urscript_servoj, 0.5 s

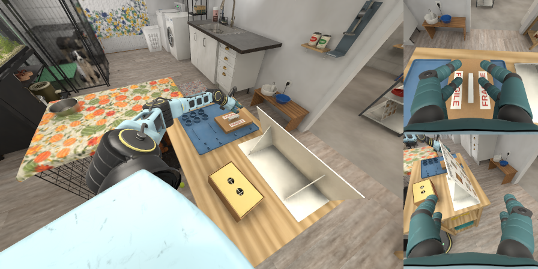R joints 10 40 23 113 -87 90 -128, 477 -286 310, 47 73 -49, 84 -55 -2, 112, tips 19 -66 131, 19 66 131, -19 66 131, -19 -66 131. L joints 46 55 -49 60 90 -30 63, 683 448 127, 79 -16 -59, -19 -98 1, 31, tips 18 24 131, 19 -24 131, -19 -24 131, -19 22 131. Torso joints 775. Base. Head 52 49. Camera 102 62 632, 41 52 -75, 78 -62 0
servoj([0.1819, 0.7034, 0.3969, 1.9703, -1.5255, 1.5667, -2.2423]) # right
rq_move(0) # right
set_thumb([0.019, -0.066, 0.131]) # right
set_index([0.019, 0.066, 0.131]) # right
set_middle([-0.019, 0.066, 0.131]) # right
set_ring([-0.019, -0.066, 0.131]) # right
servoj([0.8055, 0.9589, -0.8529, 1.0511, 1.5754, -0.5156, 1.0998]) # left
rq_move(183) # left
set_thumb([0.018, 0.024, 0.131]) # left
set_index([0.019, -0.024, 0.131]) # left
set_middle([-0.019, -0.024, 0.131]) # left
set_ring([-0.019, 0.022, 0.131]) # left
set_torso([0.775])
set_base([0.000, 0.000, 0.0000])
set_head([0.8994, 0.8516])

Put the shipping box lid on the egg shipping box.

servoj([0.2000, 0.7119, 0.3948, 1.9710, -1.5197, 1.5741, -2.2254]) # right
servoj([0.8144, 0.9720, -0.8589, 1.0707, 1.5623, -0.5229, 1.1263]) # left
set_torso([0.761])
set_base([0.000, 0.000, 0.0003])
